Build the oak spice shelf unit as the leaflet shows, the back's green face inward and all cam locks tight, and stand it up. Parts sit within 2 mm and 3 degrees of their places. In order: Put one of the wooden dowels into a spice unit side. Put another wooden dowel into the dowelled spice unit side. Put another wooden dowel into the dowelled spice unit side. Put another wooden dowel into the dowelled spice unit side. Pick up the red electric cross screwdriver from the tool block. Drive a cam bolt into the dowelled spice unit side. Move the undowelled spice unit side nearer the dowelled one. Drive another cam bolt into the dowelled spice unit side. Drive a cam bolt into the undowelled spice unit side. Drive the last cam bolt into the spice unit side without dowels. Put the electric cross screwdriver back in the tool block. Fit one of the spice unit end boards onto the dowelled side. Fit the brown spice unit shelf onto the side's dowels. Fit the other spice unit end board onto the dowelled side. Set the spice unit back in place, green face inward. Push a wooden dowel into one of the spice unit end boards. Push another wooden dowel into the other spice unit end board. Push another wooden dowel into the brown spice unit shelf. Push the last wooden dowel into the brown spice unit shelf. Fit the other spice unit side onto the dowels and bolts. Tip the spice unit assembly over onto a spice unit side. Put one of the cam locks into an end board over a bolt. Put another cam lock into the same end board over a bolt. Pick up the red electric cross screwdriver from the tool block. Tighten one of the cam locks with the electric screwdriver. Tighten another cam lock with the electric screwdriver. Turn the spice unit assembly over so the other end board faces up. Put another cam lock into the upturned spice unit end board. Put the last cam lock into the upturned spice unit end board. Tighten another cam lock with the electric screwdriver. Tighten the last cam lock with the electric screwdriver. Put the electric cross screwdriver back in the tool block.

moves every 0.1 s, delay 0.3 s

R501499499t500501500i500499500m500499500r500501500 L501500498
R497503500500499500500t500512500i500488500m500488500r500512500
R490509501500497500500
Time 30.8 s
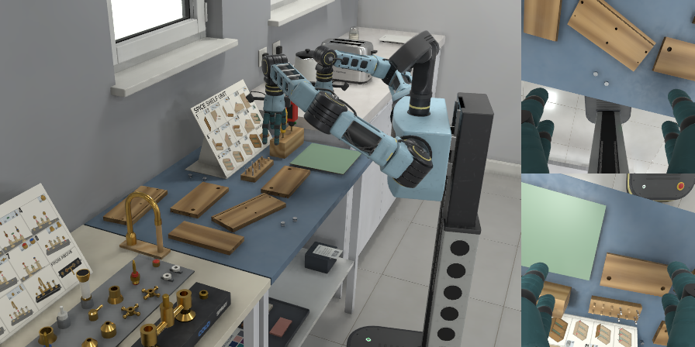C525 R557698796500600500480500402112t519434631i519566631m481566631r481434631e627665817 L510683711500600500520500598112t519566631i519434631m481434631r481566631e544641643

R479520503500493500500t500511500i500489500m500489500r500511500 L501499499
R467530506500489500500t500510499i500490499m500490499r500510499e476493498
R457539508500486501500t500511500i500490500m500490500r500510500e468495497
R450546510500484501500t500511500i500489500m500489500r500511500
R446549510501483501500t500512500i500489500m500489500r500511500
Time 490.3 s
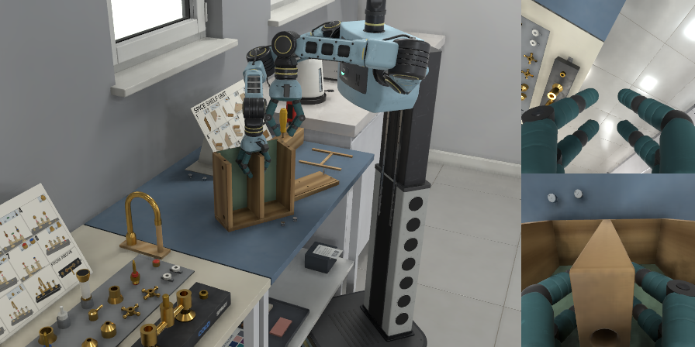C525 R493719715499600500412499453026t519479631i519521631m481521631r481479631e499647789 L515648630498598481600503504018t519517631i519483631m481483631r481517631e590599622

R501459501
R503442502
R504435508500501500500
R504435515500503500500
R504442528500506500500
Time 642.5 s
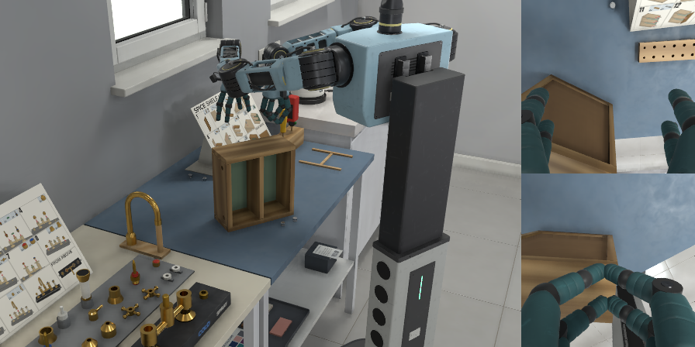C525 R512682739500600500584500554000t519491628i519503627m481505627r481493627e585614759 L476684761503600498554500584112t519566631i519434631m481434631r481566631e484630685

Rt500523486i500469477m500468476r500532477
Rt500524484i500468473m500467472r500533473
Rt500517489i500475481m500474480r500527480
Rt500511494i500483489m500482488r500519488
Rt500505498i500492495m500490494r500510494
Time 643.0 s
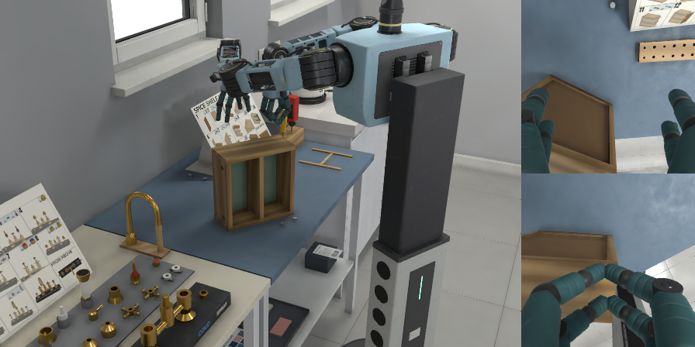C525 R512682739500600500584500554000t519492628i519503626m481505627r481494627e585614759 L476684761503600498554500584112t519566631i519434631m481434631r481566631e484630685

Rt500499501i500501501m500499500r500501500
Rt500495502i500506503m500504502r500496502
hold
Rt500500499i500499499m500498498r500503498
Rt500514492i500481487m500480487r500520487
Rt500525485i500467474m500467474r500533474
Rt500522486i500470475m500468474r500532474
Rt500515491i500479484m500476483r500524483
Rt500509496i500487492m500484491r500516491
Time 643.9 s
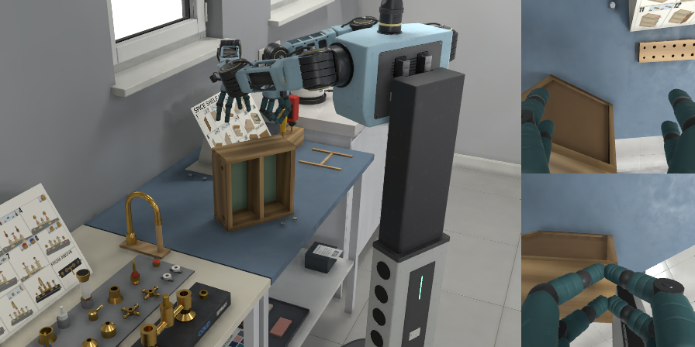C525 R512682739500600500584500554000t519492627i519502626m481505627r481494627e585614759 L476684761503600498554500584112t519566631i519434631m481434631r481566631e484630685

Rt500503500i500495498m500493497r500507497
Rt500497503i500505503m500502502r500498502
Rt500495502i500507503m500504502r500496502
hold
Rt500504498i500495498m500495497r500505497
Rt500517492i500477486m500478486r500522486
Rt500526484i500465473m500466473r500534473
R505497502t500521487i500471477m500470476r500530477 L501496497501502501500
R512494507t500514492i500480486m500478485r500522485 L500490493502507502500
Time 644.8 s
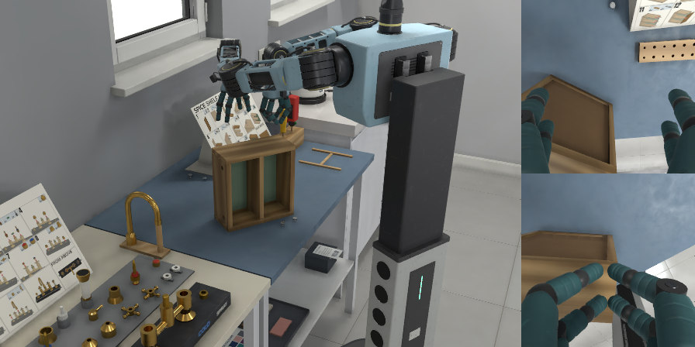C525 R512682739500600500584500554000t519490629i519505627m481506628r481493628e585614759 L476684761503600498554500584112t519566631i519434631m481434631r481566631e484630685

R522488516t500508496i500488493m500487492r500514492 L498480486504514504500
R534482525t500502500i500497498m500496498r500505498 L497470479507522505500
R544477533t500496503i500506503m500505503r500496503 L495461472509528507500
R551473538t500496502m500504502r500496502 L494455468511533508500
R555471541 L493454464511536508500
